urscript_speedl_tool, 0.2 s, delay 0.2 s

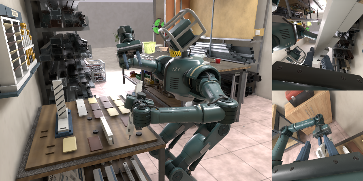R -15 151 853, 19 64 -74, -98 16 -12, 45. L -6 285 836, -7 -3 100, -95 -31 -8, 23. Base. Camera 532, -1 30 95, 100 3 0

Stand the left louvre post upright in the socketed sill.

speedl(in_tool([0.000, 0.000, 0.000, 0.00, 0.00, 0.00]), a=5) # right
rq_move(151) # right
speedl(in_tool([0.156, 0.074, -0.029, 0.26, 1.31, 0.48]), a=5) # left
rq_move(232) # left
set_base([0.000, 0.000, 0.00])
